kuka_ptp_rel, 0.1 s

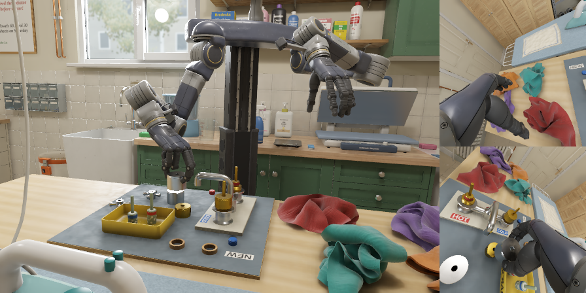R joints 72 31 -43 87 55 -92 -61, 442 -378 124, 0 -1 -100, 75 66 0, 46, tips 15 16 124, 24 77 125, 6 76 125, -10 40 59, -21 39 53. L joints 10 82 -73 86 45 -93 68, 546 -16 310, 0 0 -100, -100 0 0, 96, tips 15 12 123, 21 -106 124, 4 -106 125, -13 -107 122, -28 -104 102. Torso joints 720. Base. Camera 1223 -492 352, -94 28 -18, 28 96 3

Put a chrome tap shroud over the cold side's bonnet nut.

R: PTP_REL {A1 -3.25, A2 1.44, A3 -0.02, A4 0.78, A5 -0.17, A6 0.52, A7 4.07}
R: GRIP(31.1)
